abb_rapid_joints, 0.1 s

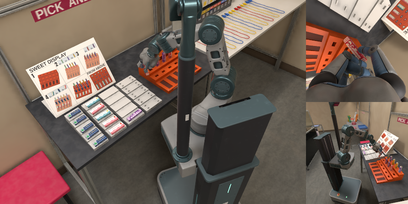R joints 55 -108 11 113 23 26 24, 528 150 996, 55 14 -82, 80 17 57, 0, tips 0 23 127, 17 0 160, 0 -18 94, -18 0 160. Torso joints 576. Base. Camera -615 425 1875, 68 -18 -71, -31 -95 -6
MoveAbsJ [55.4,-107.9,11.1,112.9,23.2,25.6,24.0], vmax, fine, tool0;
g_MoveTo 0.0;
Set_thumb [0.0,23.2,126.7];
Set_index [17.5,0.0,160.0];
Set_middle [0.0,-17.6,93.9];
Set_ring [-17.6,0.0,160.1];
Set_torso [575.6];
Set_base [0.0,0.0,0.0];

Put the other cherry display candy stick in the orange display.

MoveAbsJ [57.9,-106.8,9.9,116.1,22.1,17.7,14.0], vmax, fine, tool0;
g_MoveTo 0.2;
Set_thumb [0.0,28.4,120.5];
Set_index [0.1,0.0,151.3];
Set_middle [0.0,-22.6,94.3];
Set_ring [-0.7,0.0,152.0];
